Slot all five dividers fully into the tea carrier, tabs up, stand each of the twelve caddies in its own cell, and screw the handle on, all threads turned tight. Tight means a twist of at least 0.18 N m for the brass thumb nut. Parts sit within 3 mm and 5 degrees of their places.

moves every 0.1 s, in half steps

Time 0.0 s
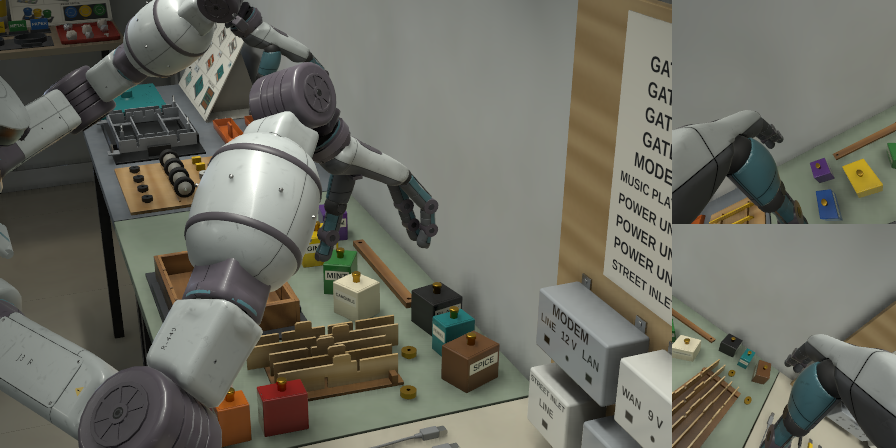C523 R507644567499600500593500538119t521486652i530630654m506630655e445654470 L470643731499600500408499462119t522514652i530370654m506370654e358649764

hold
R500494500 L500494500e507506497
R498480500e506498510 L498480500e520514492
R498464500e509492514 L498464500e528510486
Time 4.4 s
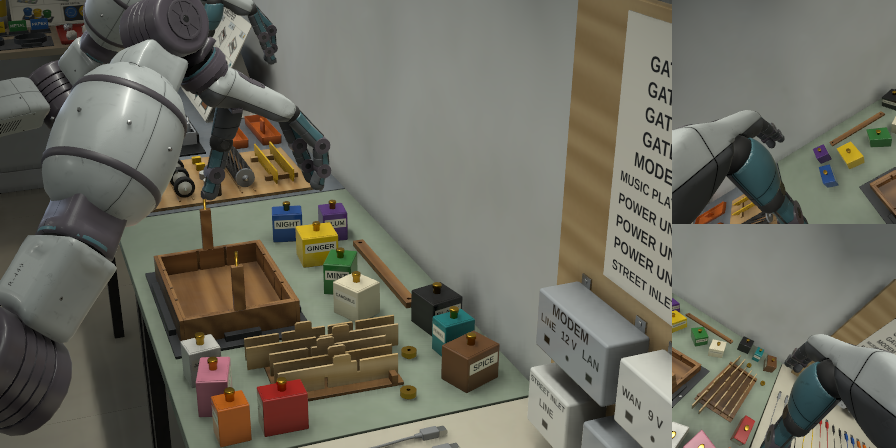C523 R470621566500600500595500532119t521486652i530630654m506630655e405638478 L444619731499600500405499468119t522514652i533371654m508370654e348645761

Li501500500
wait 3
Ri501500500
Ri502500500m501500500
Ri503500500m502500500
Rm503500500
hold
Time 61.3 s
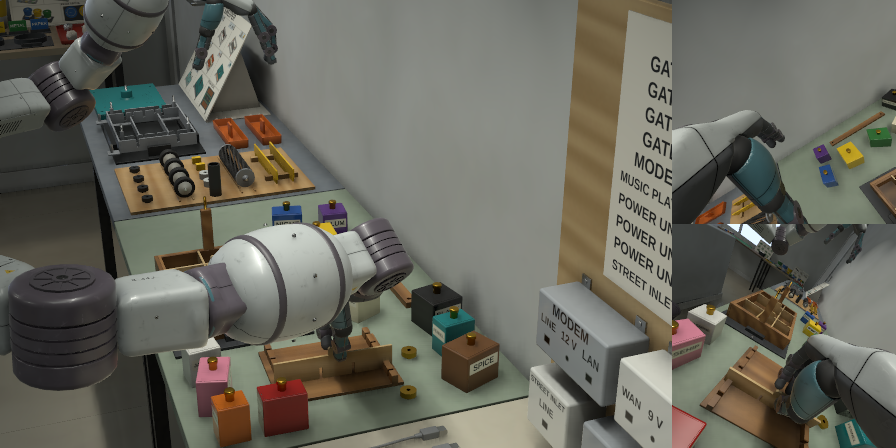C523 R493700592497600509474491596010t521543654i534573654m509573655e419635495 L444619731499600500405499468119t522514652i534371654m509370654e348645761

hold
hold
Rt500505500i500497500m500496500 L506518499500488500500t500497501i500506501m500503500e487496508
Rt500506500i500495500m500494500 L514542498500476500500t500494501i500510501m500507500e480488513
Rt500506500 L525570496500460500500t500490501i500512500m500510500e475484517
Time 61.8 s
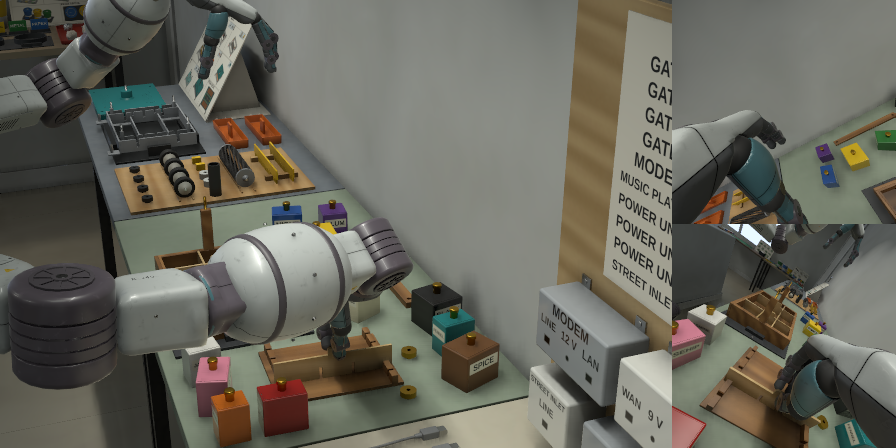C523 R493700592497600509473491596003t521547654i534570655m510569655e418635495 L446626731499600500410499457112t522509653i533379655m509375654e346644763

R500502500500498502500t500506500i500495500m500494500 L533592495500446500500t500489501i500511500m500511500e482478513
Rt500501499i500495500m499499499 L537604495500440498500t500489500i500510500m500511500e493468507
R500500500500500500500t501505498i500499499m499497498 L539610496500436498500t500489500i500510500m500511500e511472496
R500484500t501509496i499498498m499496497 L539612496500436498500t500489500i500511500m500511500e526470486
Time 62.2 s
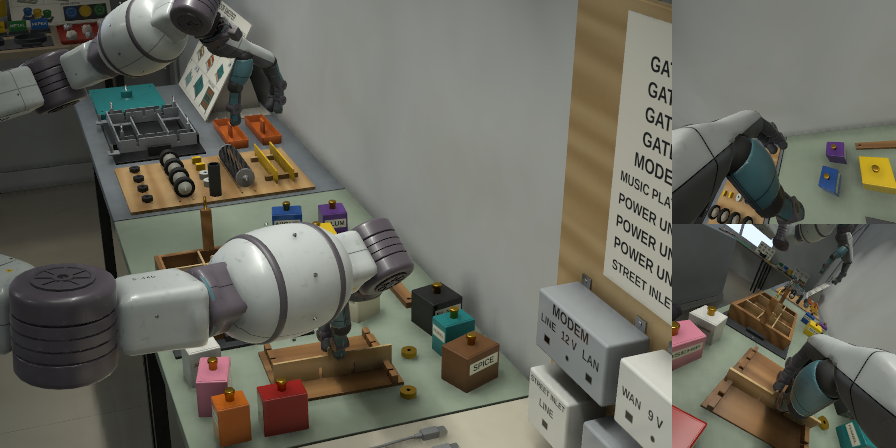C523 R493700591497600509473490596001t521546654i534568655m509568655e419635495 L453646730499600500434499424088t522497653i533390655m509387654e345638764

R500466500t501513496i499497498m500495498e498480498 L539614494500436498500t500489500i500511500m500511500e538462477
R500452500t501511497e498474498 L537612493500438500500t500489500i500511500m500511500e547458469
R501446504e500478500 L537610495502438500500t500490500i500511500m500511500e555458460
R505450519e508482513 L535606495502442498500t500491500i500511500m500512500e557466456
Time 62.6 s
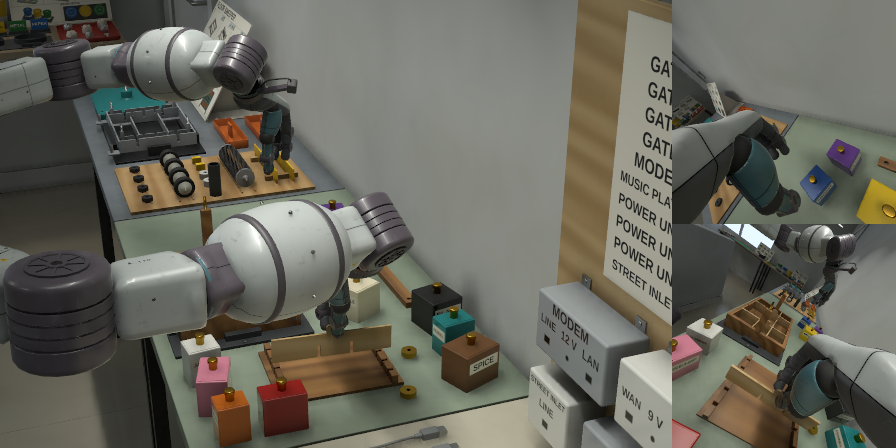C523 R493689592497600509473490596000t522548653i534569655m510568655e418631495 L462674729499600500483500402059t522483653i533406655m509402655e355630757

R512456540e520482531 L533596495502448498500t500491500i500511500m500512500e555472454
R517464575500500502500e534484558 L523572497500462500500t500491500i500505500m500512500e546480460
R517468604e541484577 L514546500500478500500t500490500i500505500m500505500e530486474
R507472618498498502500e542486585 L506522501500490498500t500491500m500505500e510488489
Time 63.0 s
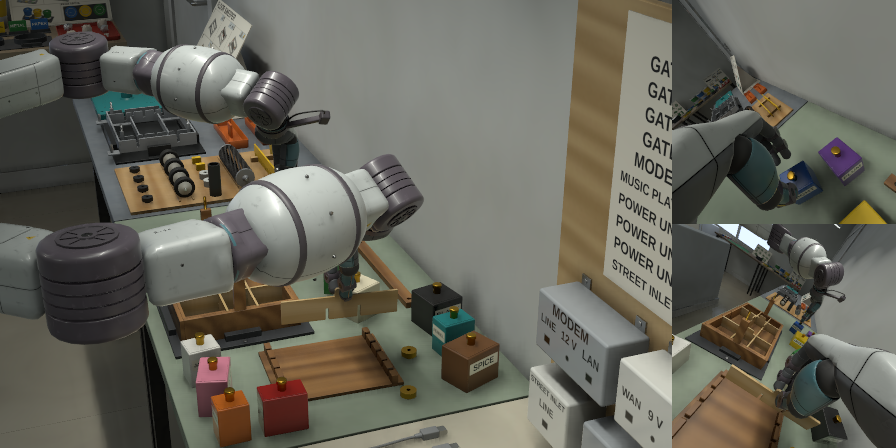C523 R496682607496599509473490596000t522548653i534569655m510568655e425627506 L467687729499600500507500400040t522474654i533413655m509414655e365626749

R494474620e536486582 Lt500499500i500504500m500502500e502496498
R478476618500498500500e528484571 Lt499500500i500501500m500501500
R463480612e522488558 Lt499498500m500501500
R444482603500500502500e514482545 Lt500495499i500501499m500502499
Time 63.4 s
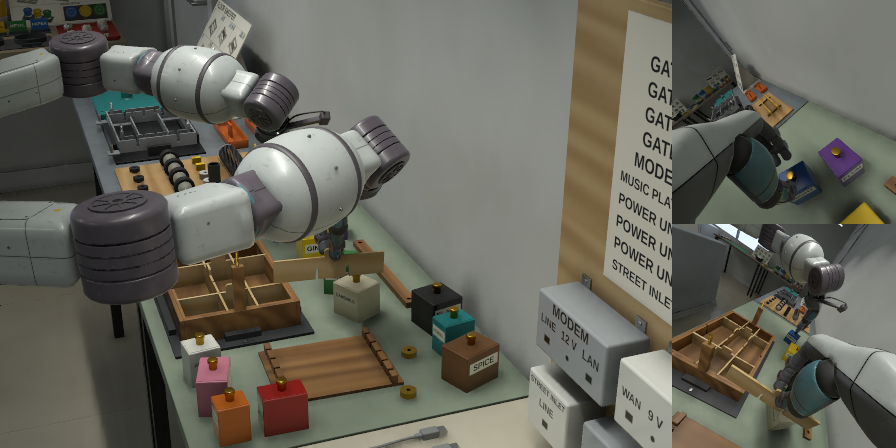C523 R491677635494600507472491595000t522548653i534569655m510568655e431624523 L467688729500600500508500400033t521470654i533416655m509416655e365625749

R428490592500498502500e508486529 Lt500498500i501500500m500501500
R411490580502498502500e502482512 Lt500499500
R395504563 Li500499500
R388502546502498502500
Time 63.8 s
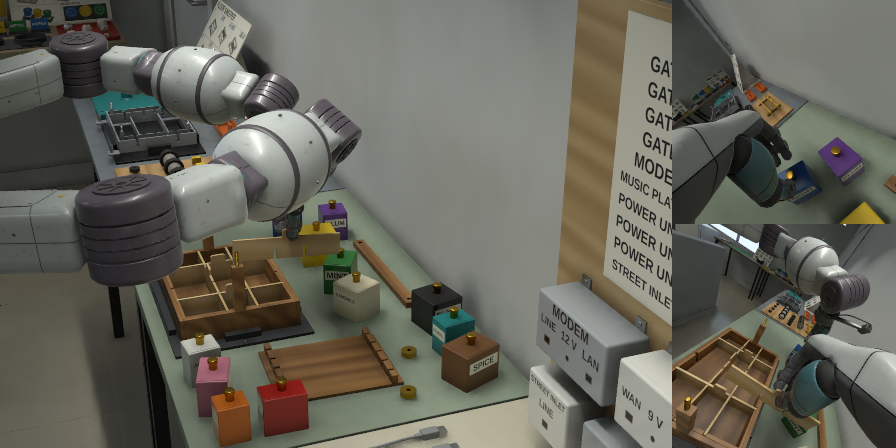C523 R471676652493599507471491595000t522548653i534569655m510568655e432620527 L467688729500600500508500400031t521468653i534416654m509416655e365625749

R384510531e491488476
R386520517
R398528507502500502500
R427536499
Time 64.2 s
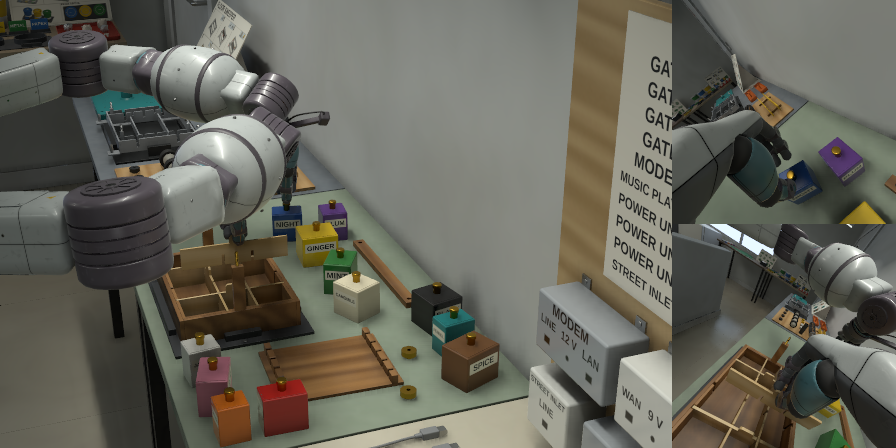C523 R448680655492599507470491595000t522549653i534569655m510568655e431619522 L466688729500600500508500400031t521468653i534416654m509416655e365625749

R462532496500498502500e498508490
R486520496e499500496
hold
R500500500
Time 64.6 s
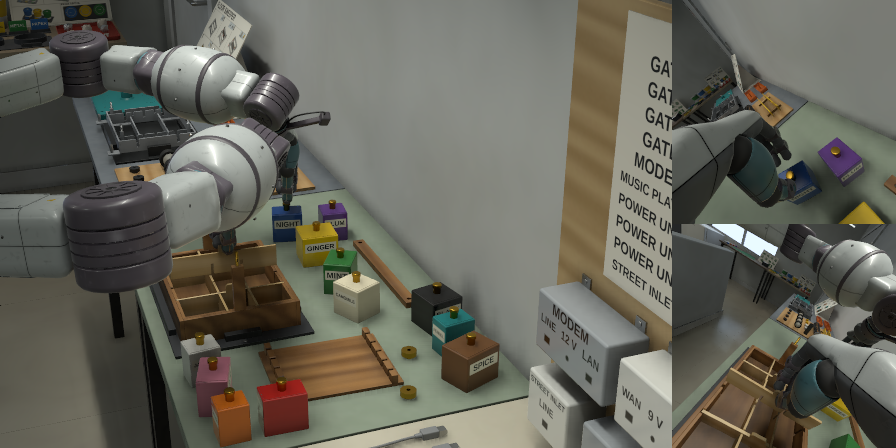C523 R445684655491599507470491595000t522549653i534569655m510568655e430619521 L467688729500600500508500400031t521468653i534416654m509416655e365625749

hold
hold
R502504498499500504500
R502506498499498506500
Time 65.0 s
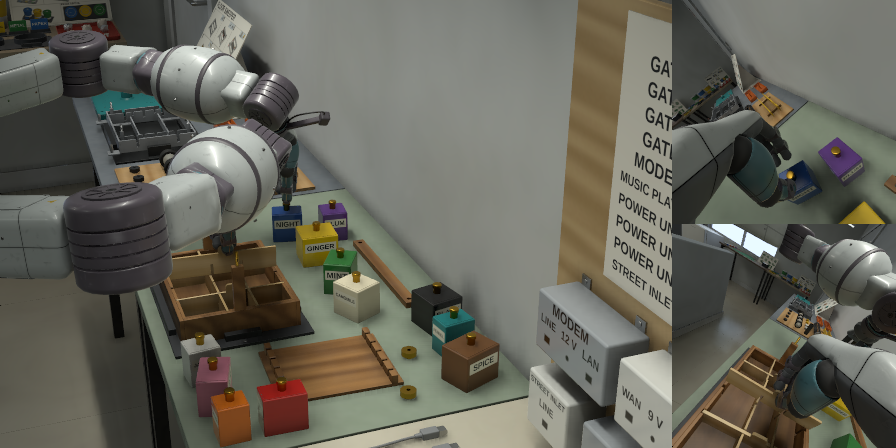C523 R445684655490599506470491595000t522549653i534569655m510568655e430620521 L467688729500600500508500400031t521468653i534416654m509416655e365625749

R502506500497496506500
R500508500497496506500
R500510500
R500512500
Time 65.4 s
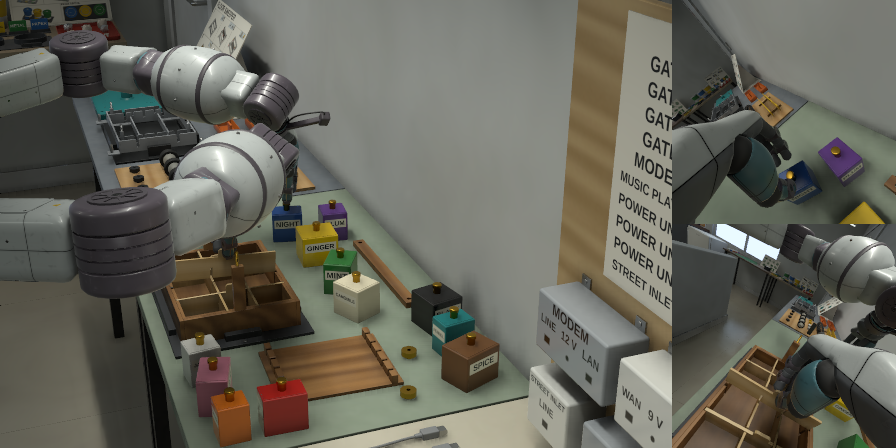C523 R445686655486599505468491594000t522549653i534569655m510568655e431622522 L467688729500600500508500400031t521468653i534416654m509416655e365625749

R502510500
R504510501
R504508503t500509497i498495498
R502508502
